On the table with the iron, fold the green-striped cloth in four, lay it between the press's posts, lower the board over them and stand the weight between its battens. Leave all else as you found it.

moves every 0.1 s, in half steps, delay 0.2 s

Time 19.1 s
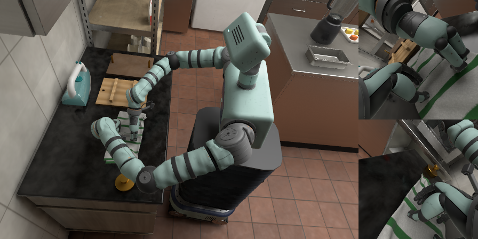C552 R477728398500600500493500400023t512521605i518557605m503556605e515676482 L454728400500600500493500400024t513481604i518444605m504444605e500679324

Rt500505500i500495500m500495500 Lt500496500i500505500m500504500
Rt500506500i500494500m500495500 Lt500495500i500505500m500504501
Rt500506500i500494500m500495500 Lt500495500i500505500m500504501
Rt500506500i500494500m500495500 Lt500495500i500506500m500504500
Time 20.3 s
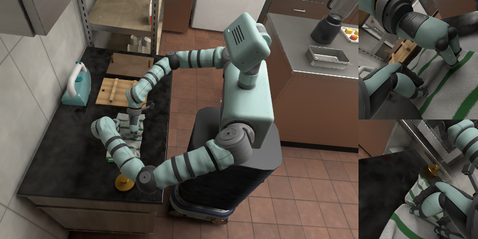C552 R477728398500600500493500400001t512529605i518544605m503542606e515676482 L455728400500600500493500400005t513476606i518459605m504458606e500679324

Rt507542473i497474483m501487491 Lt505457477i496525485m501511492
Lt505457474i495526483m501512492
Rt507541474i497475484m500486492 Lt505457474
R503494501t506536480i497479488m500488494 L501494502t504462479i496522486m501507496
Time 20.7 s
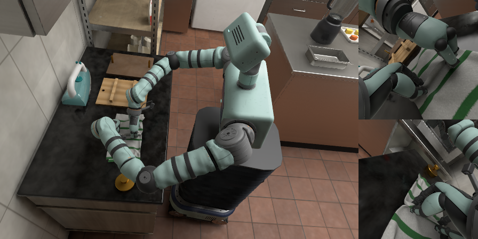C552 R477728399500600500493500400000t512531605i518542605m504544605e515676482 L455728400500600500493500400000t514472605i518461604m503462603e500679324

R503480501t505532484i498481490m500489495 L503480501t503466483i496520488m500506497
R503454501t504529486i498483491m499490495 L502454499t503469486i497518490m500505498
R504428500t504527488i498485492m498491495 L502428499t502472488i497517491m500505498
R504408500t504525489i498486493 L504408500t502473489i497516492m499504498
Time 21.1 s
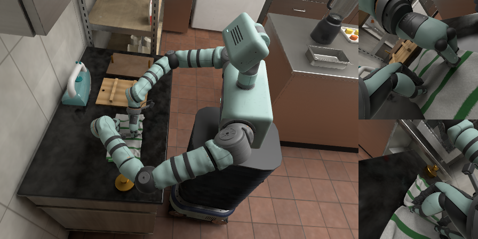C552 R477725399501600501493501400000t512531605i518542605m506544606e515675483 L454725400500600500493500400000t514471605i518460605m505461603e499678324

R503394501t504524490i499486494m501492496 L506394501t501475490
R503390501500500500500i498487494 L503388501i497516492
R503388501t503523491e488428500 L500388500t501476490i497515493
R501392502t504523491 L501390502
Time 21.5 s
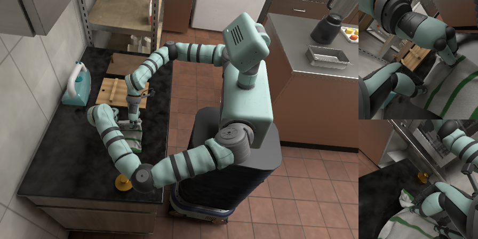C552 R477701399500600500493500400000t511531605i517542605m503544605e512660485 L455701400500600500493500400000t514471605i518460605m504461604e496665321

R503398501t504522491i499488494m501493496 L503394501t501476491i497514493
R502416499i499488495 L503416501t501477491
R502444499 L501444502
R503470501m501493497 L501470502m500504498
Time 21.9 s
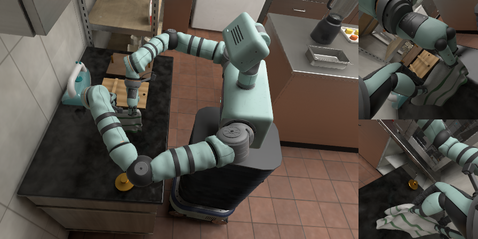C552 R477680398500600501493501400000t511531605i517542605m503544605e510646485 L455680400500600500493500400000t514471606i519460605m504461604e494652321

Rt505522492i502488495 L503488501
R501496502
hold
hold
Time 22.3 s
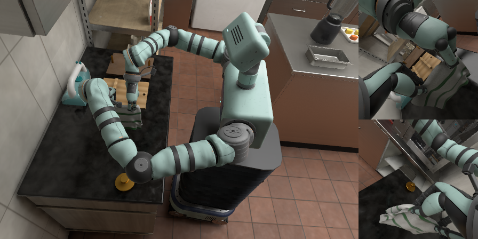C552 R477676399500600501493501400000t510530605i516542605m503544606e510644485 L454676400500600500493500400000t514471605i519459605m503461604e494650322

hold
hold
hold
hold
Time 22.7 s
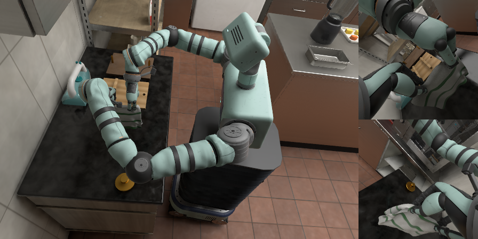C552 R477676398500600501493501400000t510531605i516542605m503544606e510644485 L455676400500600500493500400000t514471605i519459605m503461604e494650321

L503498501
hold
hold
hold
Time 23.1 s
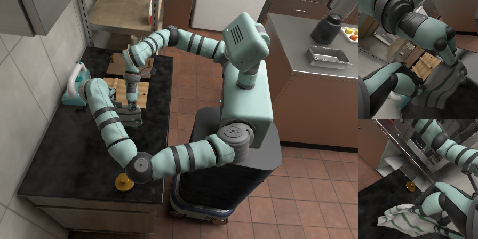C552 R477676399500600501493501400000t510531605i516542605m503544606e510644485 L455676400500600500493500400000t514471605i519459605m503461604e494650321

B501497498
B502488493
B503476485
B504463478
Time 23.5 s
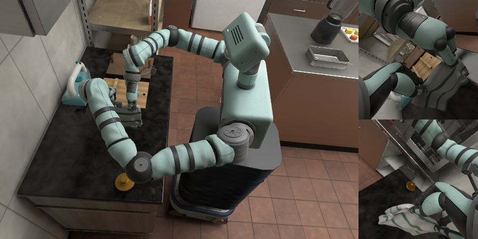C552 R477676399500600501493501400000t510531605i516542605m503544606e510644485 L454676401500600501493501400000t514471605i519459605m503461604e494650322

B505453472
R505496511 B506446467
B506441464
B506439463
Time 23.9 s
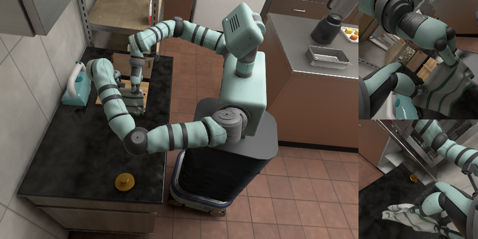C552 R478676432500600500484500401000t510531605i516542605m503544606e520644515 L456676436500600500484500401000t514471605i519459605m503461604e488650354

B506440464
B506445467
B506452471
B505461476
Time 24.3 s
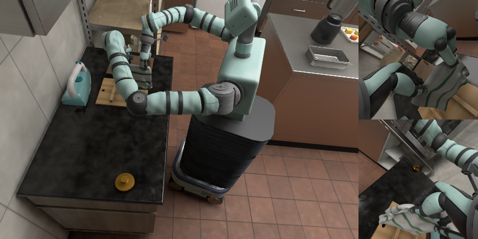C552 R483676467500600500475500403000t510531605i516542605m503544606e531644540 L462676472500600500474500403000t514471605i519459605m503461604e486650383

B503472483
B501485491
hold
hold
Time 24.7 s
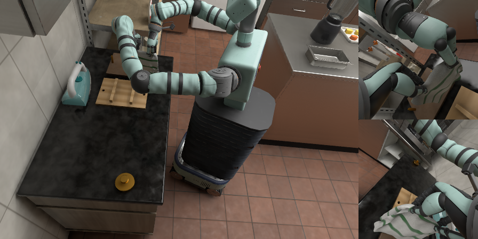C552 R489676490500600500468500405000t510531605i516542605m503544606e542644562 L467676497500600499468499405000t514471605i519459605m503461604e485650408

hold
hold
hold
hold
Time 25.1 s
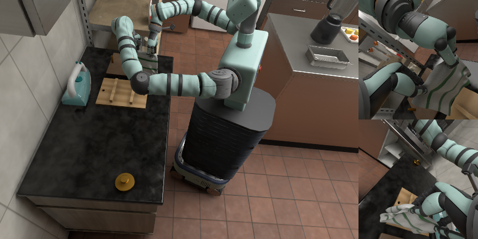C552 R488676489500600501468501405000t510531605i516542605m503544606e543644564 L467676496500600500468500405000t514471605i519459605m503461604e485650410

hold
hold
hold
hold
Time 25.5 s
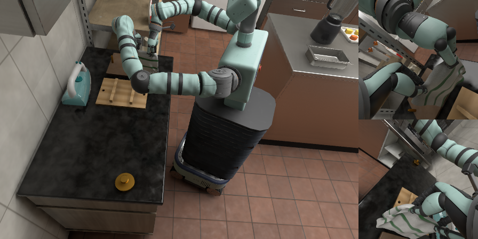C552 R488676489500600500468500405000t510531605i516542605m503544606e543644564 L467676496500600500468500405000t514471605i519459605m503461604e485650410

hold
hold
hold
R498498511506498501500 L497498509504498500500
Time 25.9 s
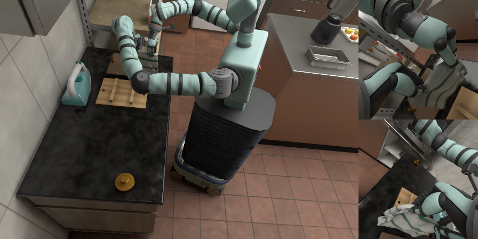C552 R488676489500600500468500405000t510531605i516542605m503544606e543644564 L467676496500600500468500405000t514471605i519459605m503461604e485650410

R490500528516496502500 L489500524512494500500
R480504553528494503500 L479504545521488499500
R470508576539490506500 L466508562529484498500
R463512590547486506500 L459512576536480496500
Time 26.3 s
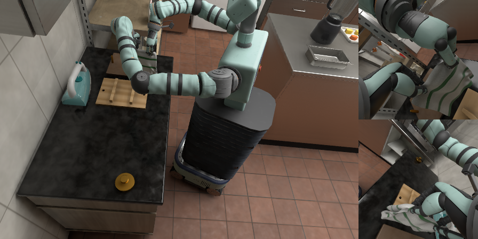C552 R486677494499600509470508405000t510531605i516542605m503544606e543643563 L465677500501600506471506404000t514471605i519459605m503461604e485652412

R458512598552486507500 L456512583538478497500
R458512601555486508500 L455512586541478497500
R461512601555486508500 L455512586542478499500
R460512604558486508500 L455514586542476499500
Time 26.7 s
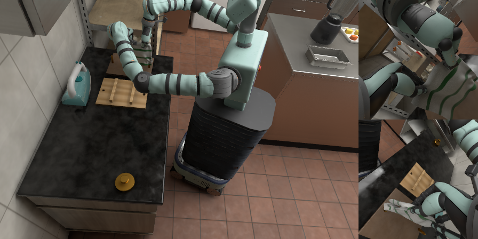C552 R477680515492590542478540411000t510531605i516542605m503544606e542638561 L455679518502595532486532406000t514471605i519459605m503461604e487660421

R460516600555486508500 L456516583539476498500
R465528582549486506500 L461528568535478499500
R472542556538486504500 L469542544531480499500
R487552506516490499500m501492496 L487556499513486499500
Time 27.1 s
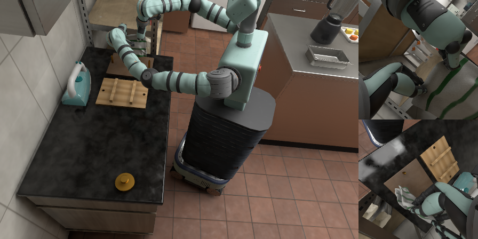C552 R466685541481563575485574435000t510531605i516542605m503544606e539638557 L444684539496579561503561421000t514470605i519459605m503461604e493670441

R502558463495494496500 L502562458497494499500
R507558441483494492500 L508558438488498500500
R509556437476494489500 L508556435486498500500e494528442
R510554441474496488500 L509554440484500498500
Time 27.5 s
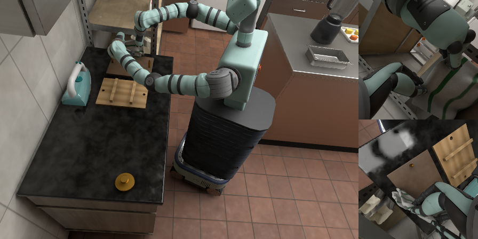C552 R464696538479561576490576436000t511531605i516542605m503544606e538644554 L442696536493577563508563423000t514470605i519459605m503461604e496678440

R509554447472496487500 L510554441483502499500
R509552447471496488500 L509552444483500499500
R510548449471496488500 L509548447482500497500
R509546451471496488500 L508546450482502497500
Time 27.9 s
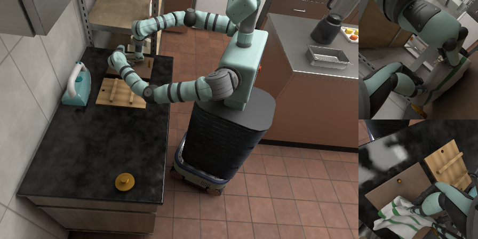C552 R466709525483577562500562422000t511531605i516542605m504544606e536653549 L443709522494584553509554416000t514470605i519459605m503461604e495683427

R507544455471498488500 L507544452482500497500
R506534465476498489500 L507534462486500497500
R507522474484498494500 L505522475490500499500
R506510487492498498500 L504510488
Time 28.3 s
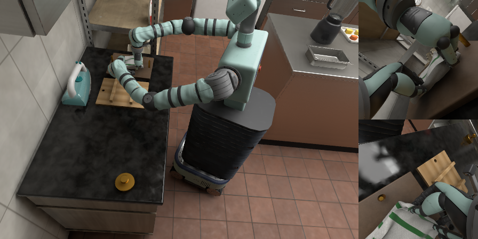C552 R467721513491590542508542410000t511531605i516542605m504544606e534662540 L445721511495591541510541410000t514470605i519459605m503461604e495686417

L504500495
hold
hold
hold
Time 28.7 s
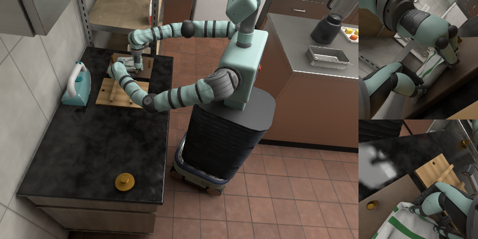C552 R467722511492592538509539408000t511531605i516542605m504544606e534663538 L445723509495592539510539409000t514470605i519459605m503461604e496686416

hold
R506496501 L504496502
R507496503
hold
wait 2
